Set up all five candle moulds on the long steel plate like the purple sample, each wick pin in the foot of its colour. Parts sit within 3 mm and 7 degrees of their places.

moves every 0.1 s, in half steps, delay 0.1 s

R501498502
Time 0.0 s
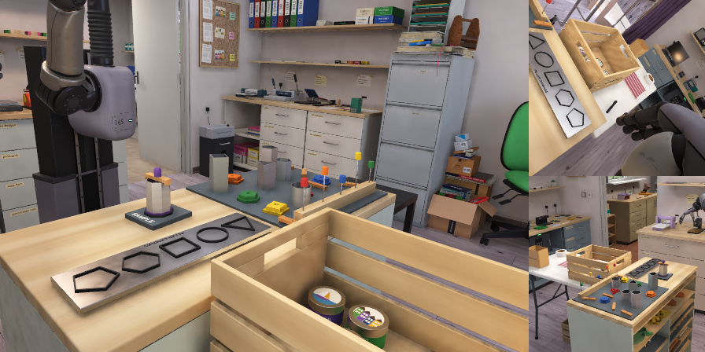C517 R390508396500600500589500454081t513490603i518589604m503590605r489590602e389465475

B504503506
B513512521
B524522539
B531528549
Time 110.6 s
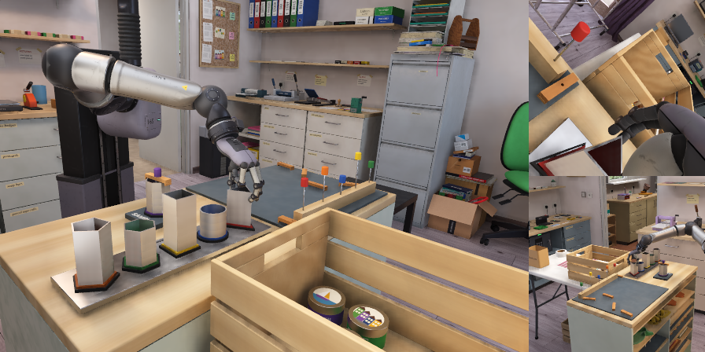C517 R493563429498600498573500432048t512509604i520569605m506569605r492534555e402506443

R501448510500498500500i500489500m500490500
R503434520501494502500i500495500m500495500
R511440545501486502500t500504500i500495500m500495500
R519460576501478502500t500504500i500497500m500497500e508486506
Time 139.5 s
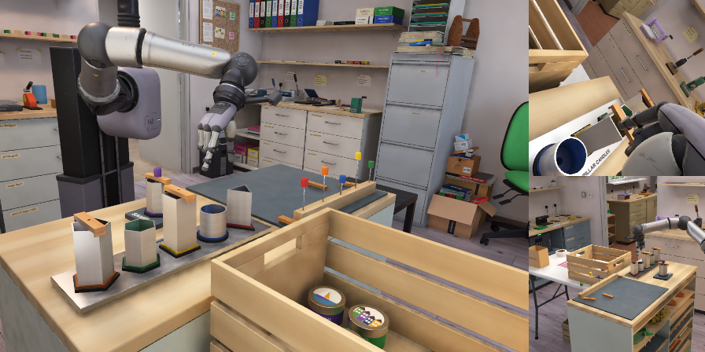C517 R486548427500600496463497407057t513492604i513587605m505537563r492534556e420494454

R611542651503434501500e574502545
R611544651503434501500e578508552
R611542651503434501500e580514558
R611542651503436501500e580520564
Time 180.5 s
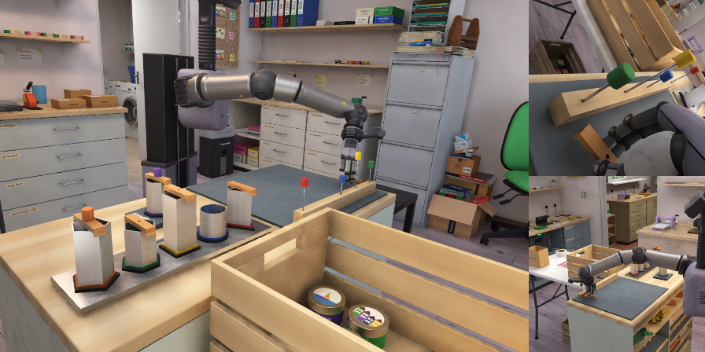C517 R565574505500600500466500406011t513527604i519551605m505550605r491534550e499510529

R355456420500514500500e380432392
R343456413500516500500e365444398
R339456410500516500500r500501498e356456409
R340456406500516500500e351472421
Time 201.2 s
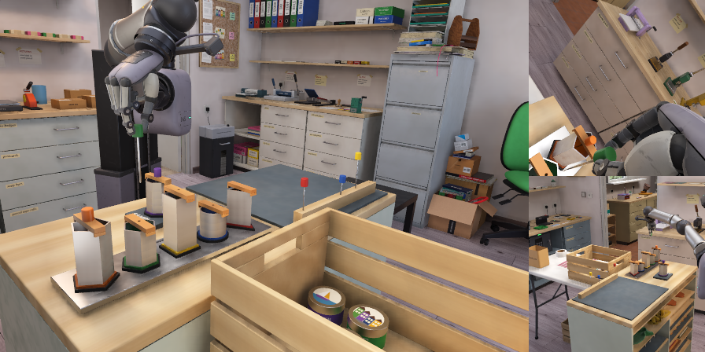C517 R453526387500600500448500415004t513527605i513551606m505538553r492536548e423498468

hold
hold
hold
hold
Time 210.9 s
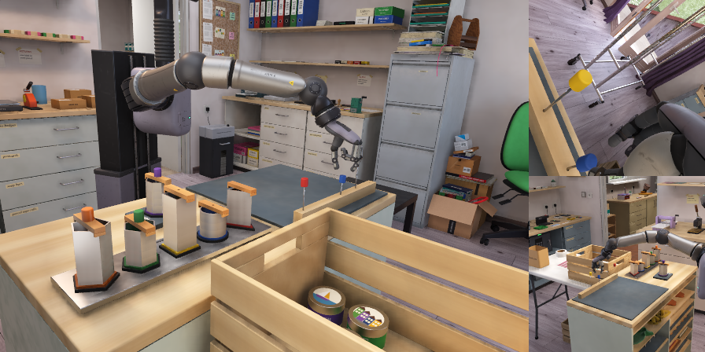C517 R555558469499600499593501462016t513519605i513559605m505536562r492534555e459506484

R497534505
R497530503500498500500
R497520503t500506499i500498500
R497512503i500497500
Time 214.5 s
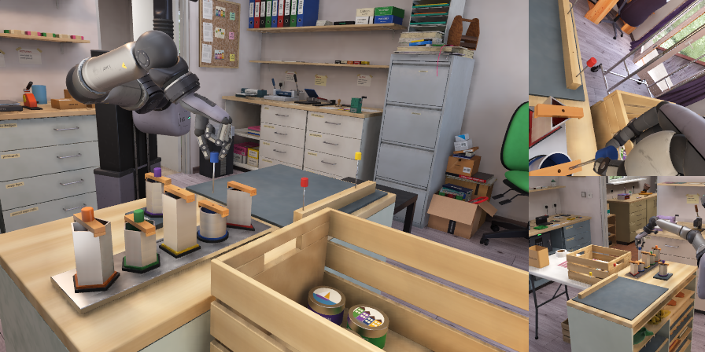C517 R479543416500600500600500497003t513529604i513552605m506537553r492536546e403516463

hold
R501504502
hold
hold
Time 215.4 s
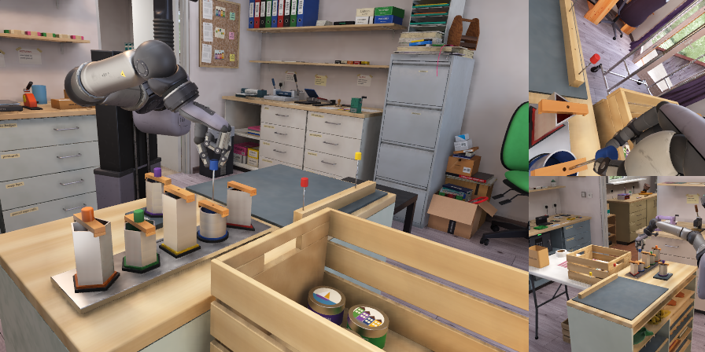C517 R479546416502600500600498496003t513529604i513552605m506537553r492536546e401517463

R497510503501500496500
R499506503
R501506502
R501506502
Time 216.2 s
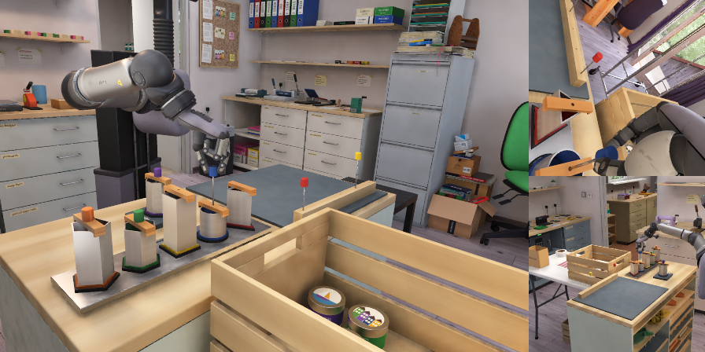C517 R479549416504600501600496496003t513529604i513552605m506537553r492536546e400519463

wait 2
R499506503
R499516503
R499530503
R501540502
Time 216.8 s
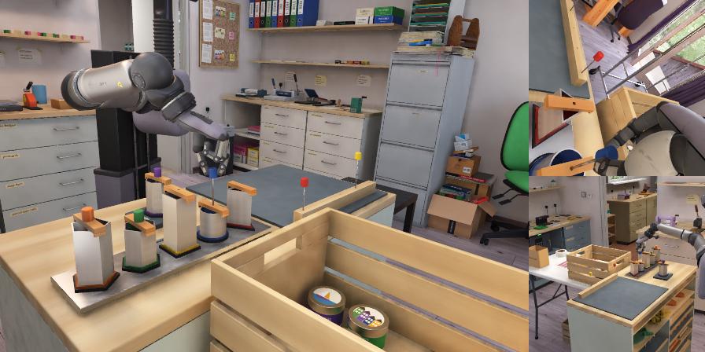C517 R479551416504600501600496496003t513529604i513552605m506537553r492536546e400520463

R501546502
R501550504
R501546504
R501538502t500508498i501492498
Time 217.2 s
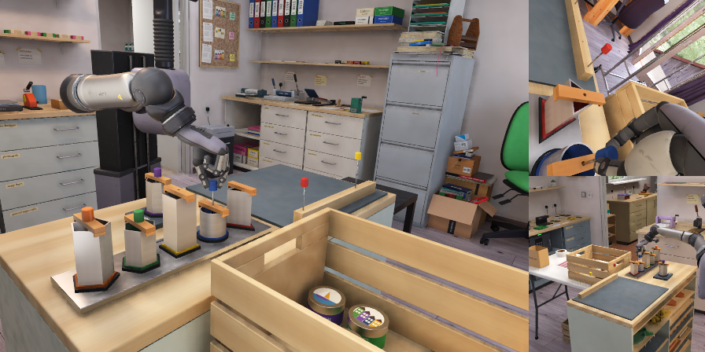C517 R479558416504600501600496496003t513529604i513552605m506537553r492536546e399522463

R501530502t500503499i500497499
R499524503t500499500i500501500
R499516503t500499500i500501500
hold
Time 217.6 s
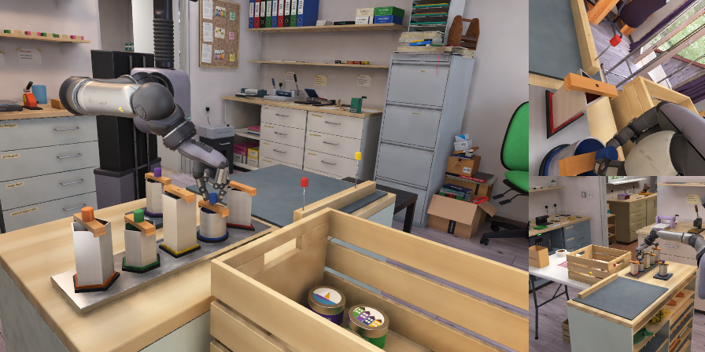C517 R479563416504600501600496496005t513528605i513554606m506537553r492536546e398522463

hold
hold
hold
R501498502t501491500i500507500m500500502r500499502
R501496502t500490499i500508499m500500503r500499504
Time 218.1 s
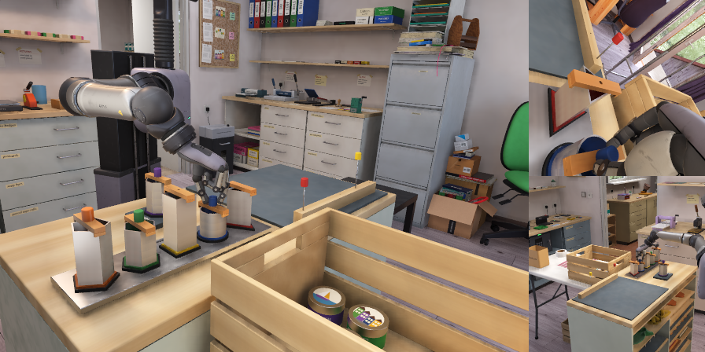C517 R479564416504600501600496496008t513526605i513556606m506537553r492536547e398522463

R501494502t500492500i500505500m500500505r500500505
R501492502t500498500i499500500m500500505r500499505
R501482502i500498500m500500505r500499504
R501468504t500501500m499499504r500499504
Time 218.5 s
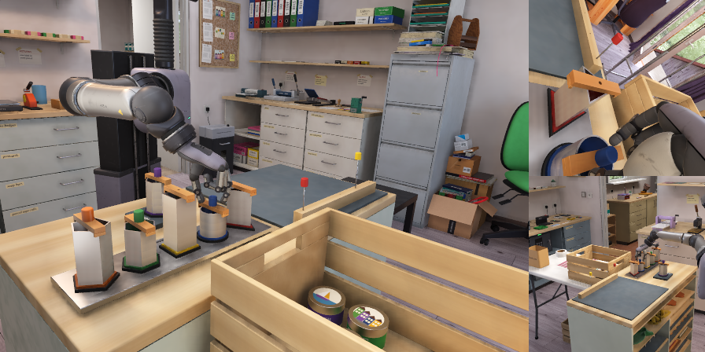C517 R479563416504600501600496496017t513519605i512560605m506537559r492535552e399522463

R509446508500502500500
R522428514500504500500
R551432527500510500500m500500501
R584448544500518500500
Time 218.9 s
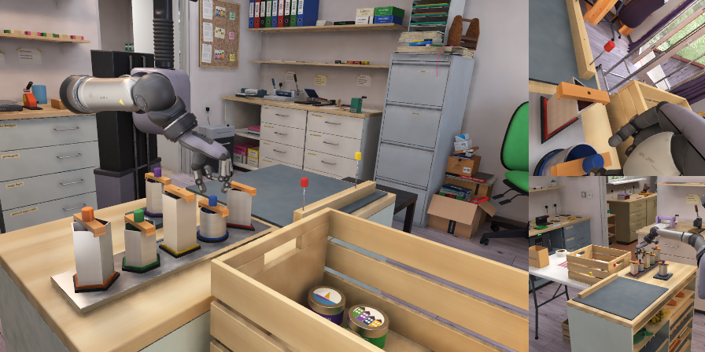C517 R482554417504600501600496494016t513519605i513559605m505536562r492534555e400520463

R617466560501524502500e558462497
R642478573500530500500
R657484578500532500500
R660488582502532499500
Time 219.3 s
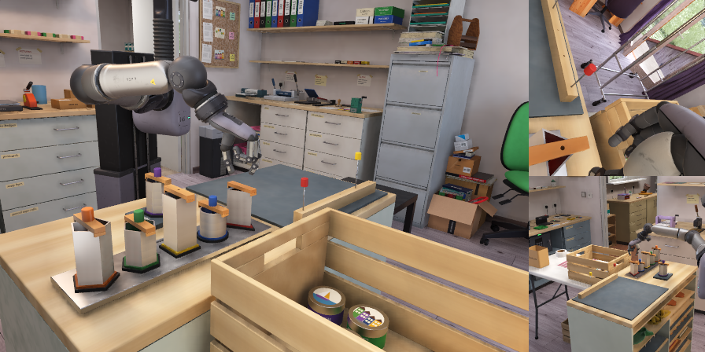C517 R501549427503600500598497480016t513519605i513559605m505536562r492534555e411513463

R645488574502530499500
R625492564501526497500
R590504548499520498500
R557516532
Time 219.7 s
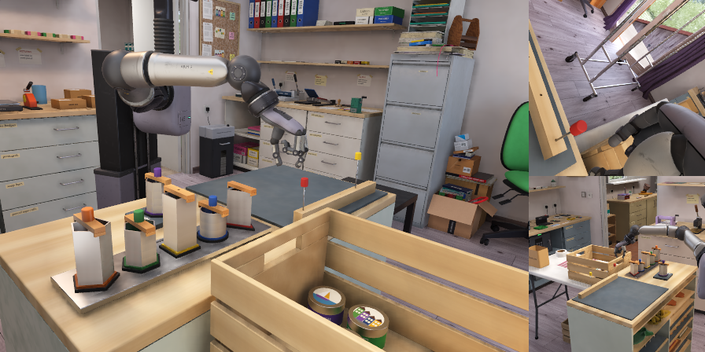C517 R521548436503600501594497467016t513519605i513559605m505536562r492534555e427505466

R529520518
R511516509
R504510505500502500500
hold
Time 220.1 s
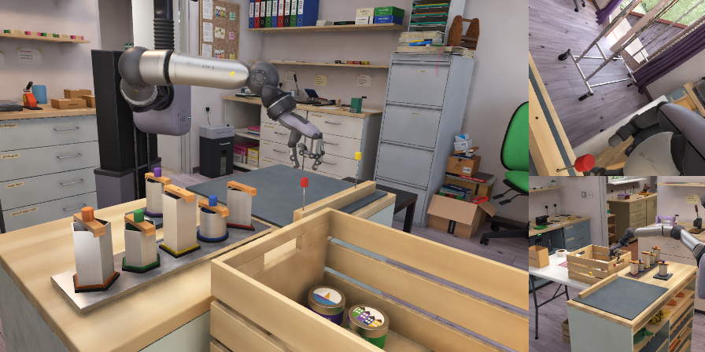C517 R526551439504600500593497463016t513519605i513559605m505536562r492534555e431505467

hold
hold
hold
R499506503
R499518503
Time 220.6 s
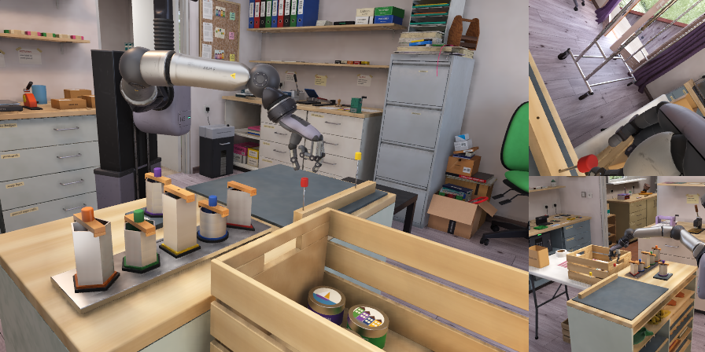C517 R526552439503600500593497463016t513519605i513559605m505536562r492534555e431505468

R499530503
R499538503
R499532503
R499524503t500504500i500497500
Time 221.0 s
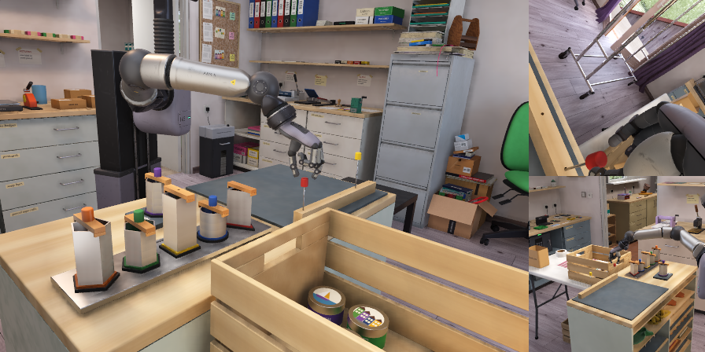C517 R526557439503600500593497463016t513519605i513559605m505536562r492534555e431507467

R499514503t500505500i500496500
Rt500505500i500496500
R501502502t500504500i500496500
Rt500504500i500496500
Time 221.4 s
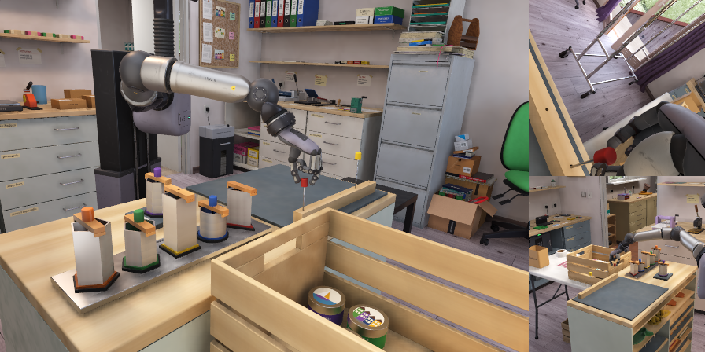C517 R526559439503600500593497463008t513525605i513555605m505536562r492534555e431507467

Rt500504500i500495500
R499498503t499504500i500495500
Rt500501499i500498499
Rt501506498i501495498m500500499r500500499
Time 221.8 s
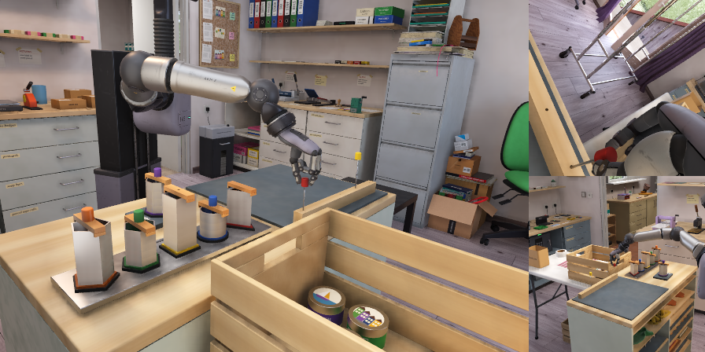C517 R526559439503600500593497463005t513527605i513552605m505536562r492534555e431507467

Rt501510497i501491497m500500497r500500497
Rt501510497
R499490503m500500497
R499480503m500500497r500500498
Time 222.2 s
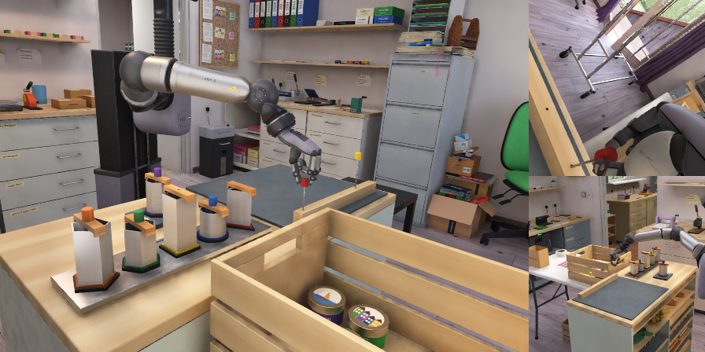C517 R526559439503600500593497463004t513528604i513552605m505536559r492534553e431507467

R499460503r500500498
R499438503m500500497r500500498e497488503
R489426499500496500500
R471424495500492500500m500500497r500500498
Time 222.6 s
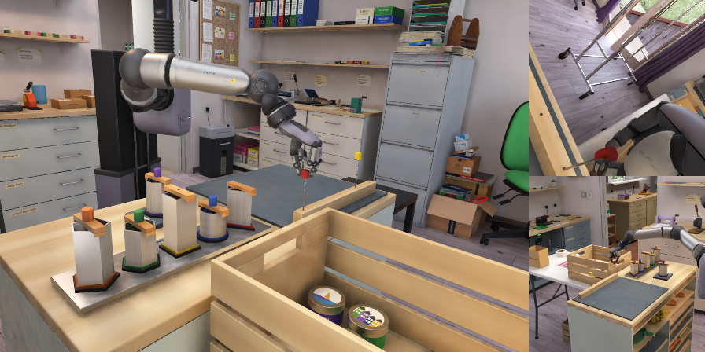C517 R526551439503600500593497463004t513528604i513552605m505537556r492534550e431505467

R443424487500484500500
R413422480499476503500
R390416473499468503500i502491497m500501499r500501498
R374410470499462504500
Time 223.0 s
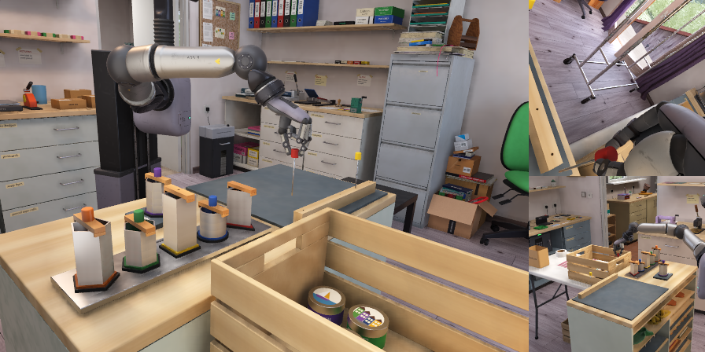C517 R515539436503600500596497473004t513528604i513552605m505537554r492534548e421505466

R376416470499462504500
R386430475499466504500
R411458481499472504500m500500499r500501499
R439494487
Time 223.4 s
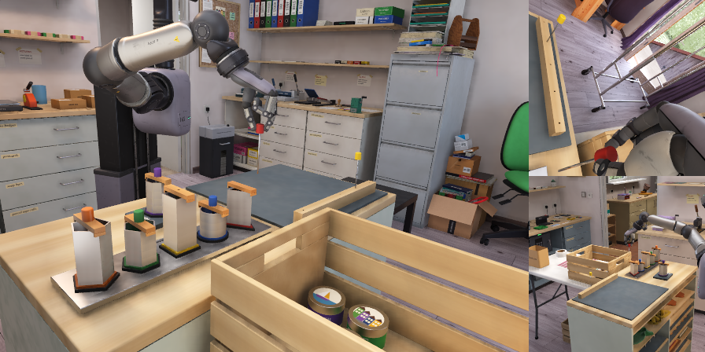C517 R497528431501600500600499492004t513528604i514551605m505538553r492535547e411507464

R466516492501488502500
R484524497
R494520500
R497516503
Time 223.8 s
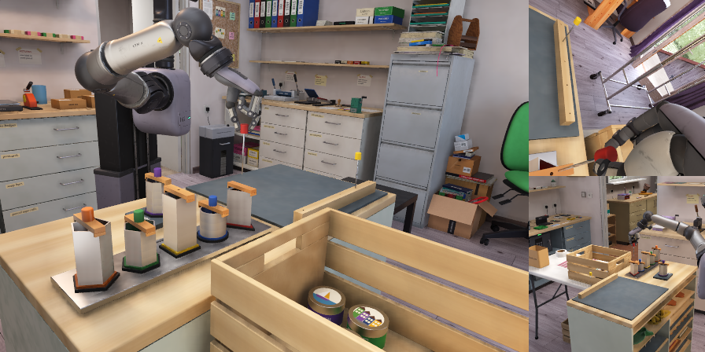C517 R492531430500600500600500497004t513528604i514551605m505537552r492536546e408509464

R499510503
hold
R501502502
hold
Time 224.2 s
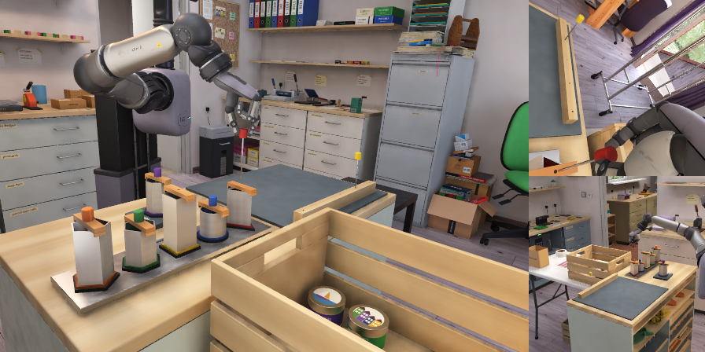C517 R492532430500600500600500497004t513528604i514551605m505537552r492536546e407510464

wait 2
R499504503497500499500
R499510504497500497500
R499514504t502509497
R499514504499500496500
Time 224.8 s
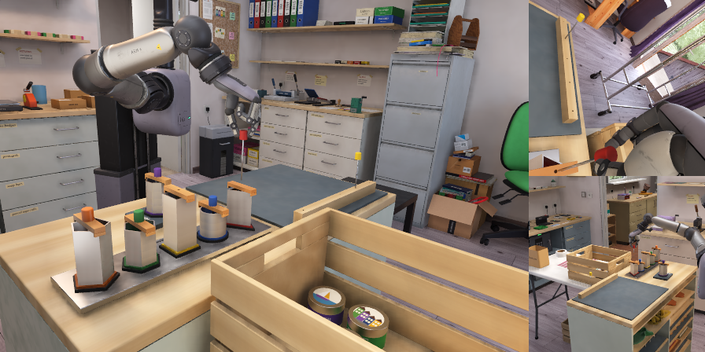C517 R492534430501600499600499497004t513528604i514551605m505537552r492536546e406511463

R499510503
R501506502
R501506502
R499506503
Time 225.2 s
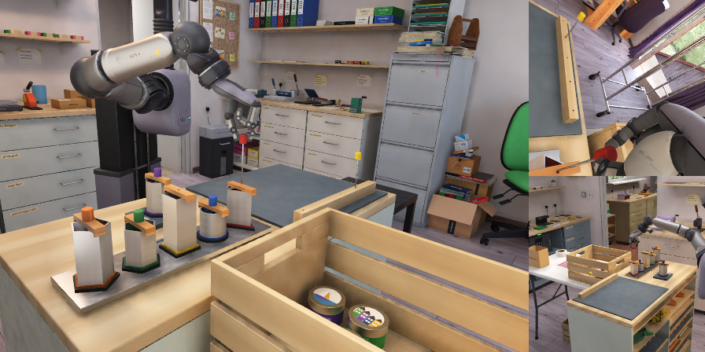C517 R492535430502600499600498497004t514528604i514551605m505537552r492536546e405512463

R499506503
R499506503
hold
hold
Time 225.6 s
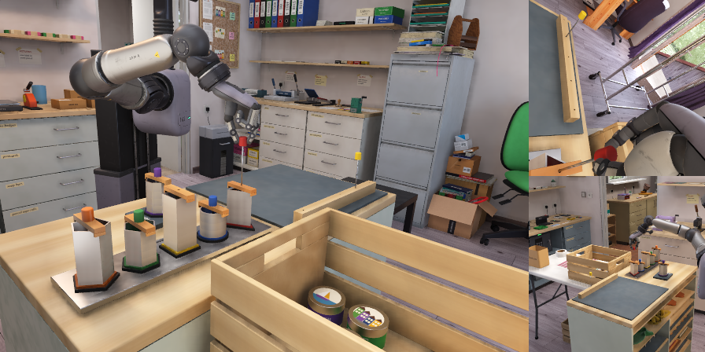C517 R492537430502600499600498497004t514528604i514551605m505537552r492536546e405513463

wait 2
R501506502
R501516502
R501530502
R501540502
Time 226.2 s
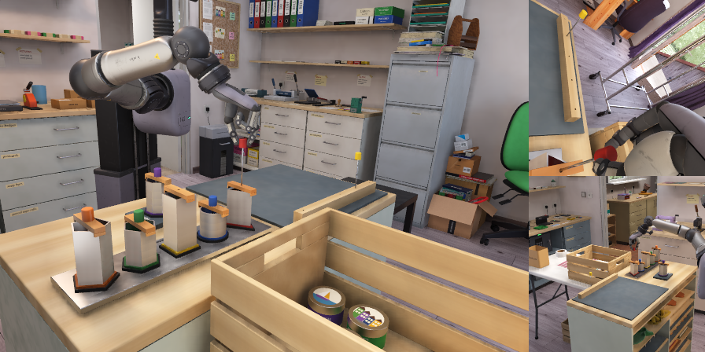C517 R492539430503600499600497497004t514528604i514551605m505537552r492536546e405513463

R501552502
R500560500
R499564503
R499560503
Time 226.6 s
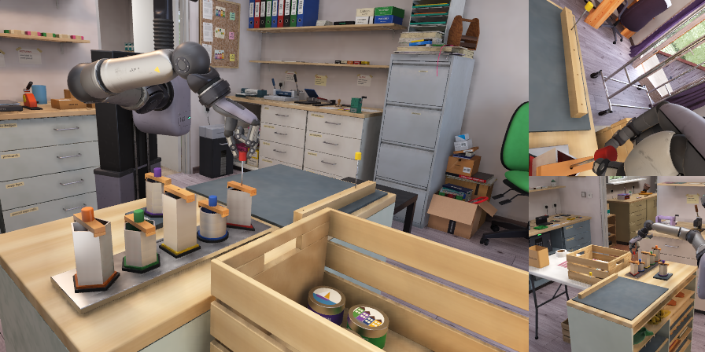C517 R492546430502600499600498497004t514528604i514551605m505537552r492536546e403516463

R499552503
R501540502t501507498i500493498
R501532502t500502499i500498499
R501526502t500499500i500501500
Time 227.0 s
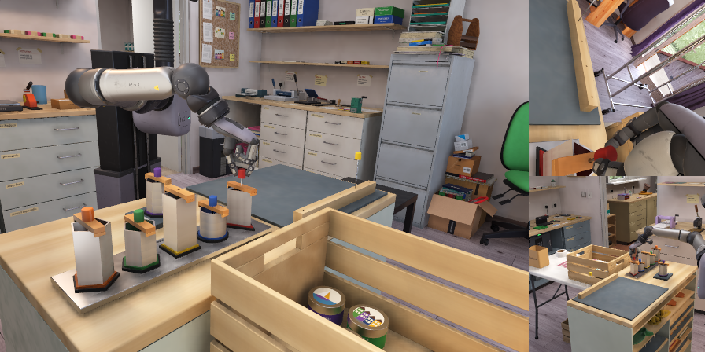C517 R492555430502600499600498497004t514528604i513552605m505537552r492536546e402518463

Ri501500500
Rt500501500
Ri500499500
hold
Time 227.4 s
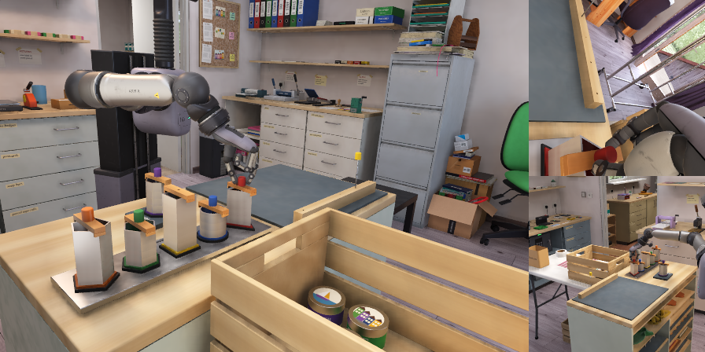C517 R492557430503600499600497497006t513527604i514553605m505537552r492536546e402518463

hold
Ri500498500
Rt500497500i500503500
Rt500493500i500506500m500500502r500499504
R501496502t500492500i500507499m500499506r500498505
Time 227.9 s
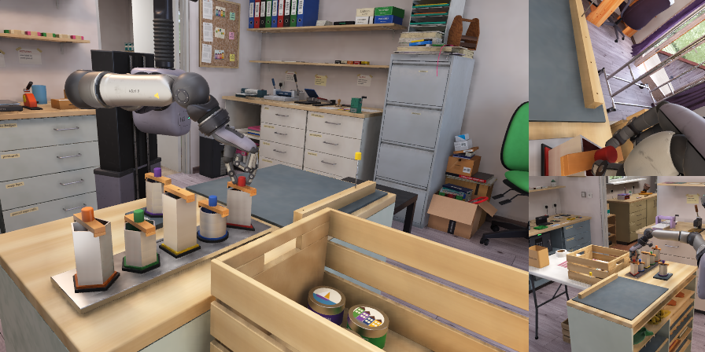C517 R492557430502600499600498497010t513524604i514556605m505537553r492536547e402519463

Rt499495500i499504500m500499507r500498507
R501492502i499501500m500499506
R501480502m500500504r500500503
R501466504r500500502
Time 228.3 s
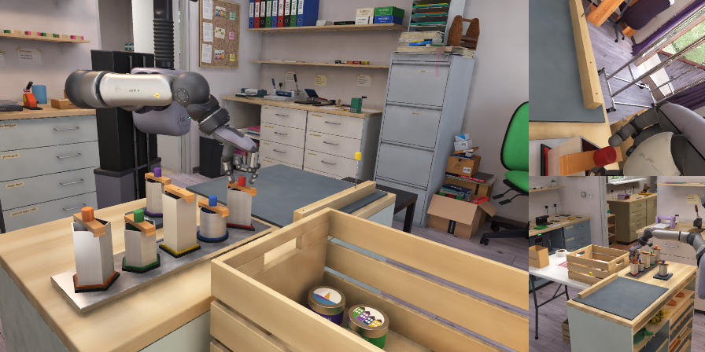C517 R492557430502600499600498497016t513519604i513559605m505536560r492534554e402518463

R510442511500502500500
R527428523500504500500m500500501
R559434544500508500500e539466502
R592454566502512499500e558458504
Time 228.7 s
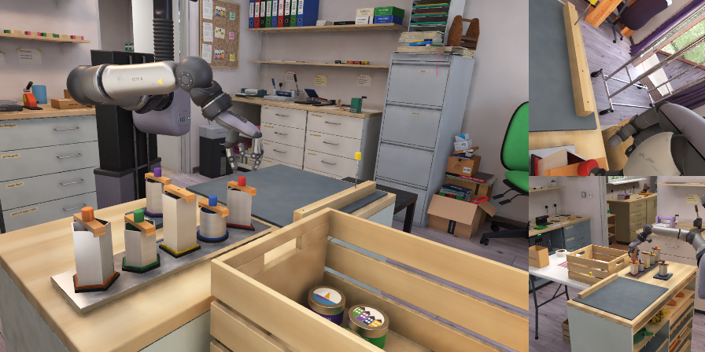C517 R496547432503600499600497495016t512519604i513559605m505536562r492534555e405515463

R623472590501516497500e582450506
R642484604501520497500e602442515
R654488613501520497500e616444525
R657492618501520497500
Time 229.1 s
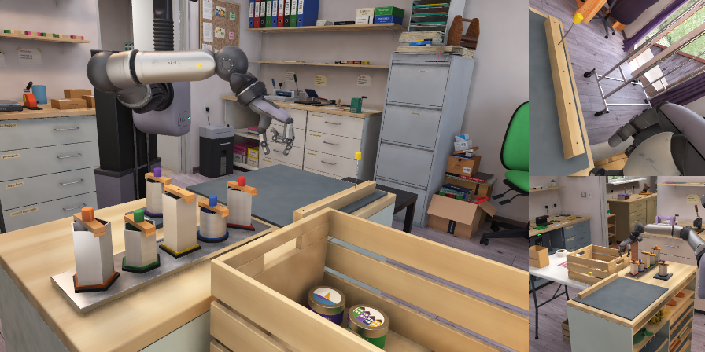C517 R516544447503600499599497486016t512519604i513559605m505536562r492534555e419506465

R657492618501520497500
R657492618501522497500
R657492618501522497500
R657492616501522497500
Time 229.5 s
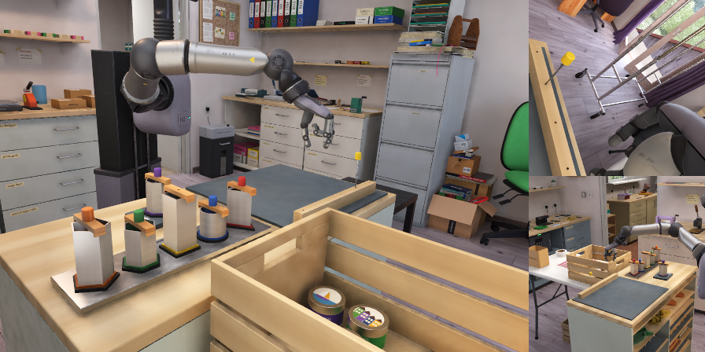C517 R541542465503600500597497474016t512519604i513559605m505536562r492534555e442498475

R646492609499520498500
R628494599499518498500
R595504576499512498500
R564514552501508497500
